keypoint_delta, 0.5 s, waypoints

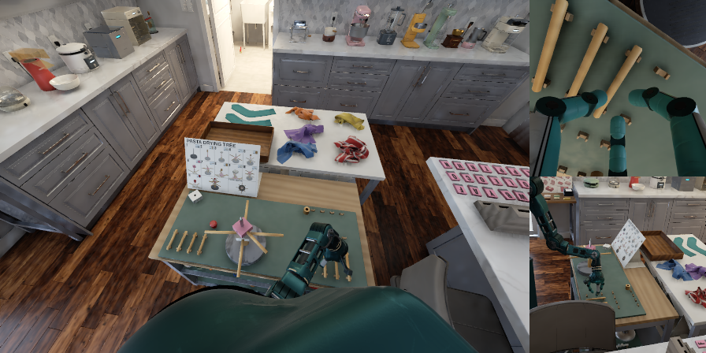R 262 856 264, 0 100 1, -99 0 16, 29, tips 0 -23 152, 20 12 152, -20 12 152. Base. Head -35 50. Camera 935, 0 77 64, 100 0 0

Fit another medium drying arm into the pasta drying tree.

R499544501512499496489500499t500494500i505503500m495503500 B500500500
